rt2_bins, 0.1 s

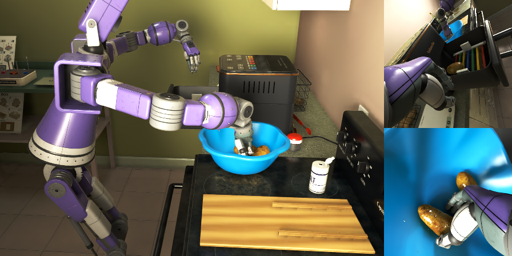R 570 -250 36, 13 -43 -89, 24 89 -39, 62, tips 15 8 124, 24 85 125, 6 86 125, -10 40 66. L 481 423 206, 10 -7 -99, -29 95 -9, 17, tips 15 -31 124, 24 -63 125, 7 -63 125, -10 -40 66. Base. Camera 208 -1348 693, 14 90 -41, 99 -15 0

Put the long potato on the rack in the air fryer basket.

0 128 128 127 128 128 128 89 128 128 128 128 128 128 128 128 128 128 128 128 128 128 128 128 128 128 210 128 128 128 128 128 128 128 128 128 128 128 128 128 128 128
